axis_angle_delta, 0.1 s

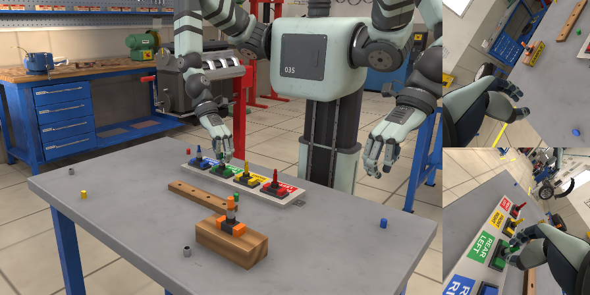R 407 -60 62, 0 1 -100, 28 96 1, 19, tips 12 24 104, 20 55 105, 5 55 105, -8 33 55. L 433 349 152, -1 0 -100, -97 26 1, 22, tips 12 -22 105, 20 -56 105, 5 -56 105, -9 -34 55. Base. Camera 1074 538 411, -70 -63 -34, -67 74 0

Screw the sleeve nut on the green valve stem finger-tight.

right position: 0.0 0.0 0.0; rotation: -0.81 -0.12 -0.57 0.3; gripper: 1.7; thumb: 0.0 0.2 0.0; index: 0.0 -0.1 0.0; middle: 0.0 -0.2 0.0; ring: 0.0 0.0 -0.1
left position: 0.0 0.0 0.0; rotation: 1.00 -0.07 -0.02 0.1; gripper: 2.1; thumb: 0.0 0.0 0.0; index: 0.0 0.0 0.0; middle: 0.0 0.1 0.0; ring: 0.0 0.0 0.0
base: 0.0 0.0 0.0
